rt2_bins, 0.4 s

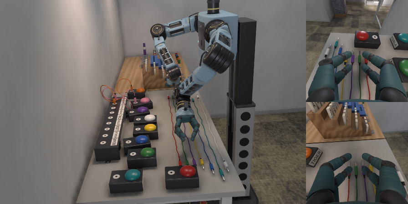R 271 -211 109, -2 -82 -58, -100 4 -3, 22, tips 19 -19 131, 19 19 131, -19 19 131, -19 -19 131. L 262 491 107, -1 81 -59, 100 3 2, 23, tips 19 19 131, 19 -20 131, -19 -20 131, -19 19 131. Base. Camera 374 1531 705, 2 -92 -38, -100 1 -8

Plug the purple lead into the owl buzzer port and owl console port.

0 114 126 103 121 132 133 204 128 128 128 128 128 128 128 128 128 128 128 128 118 155 104 135 133 125 203 128 128 128 128 128 128 128 128 128 128 128 128 128 128 128
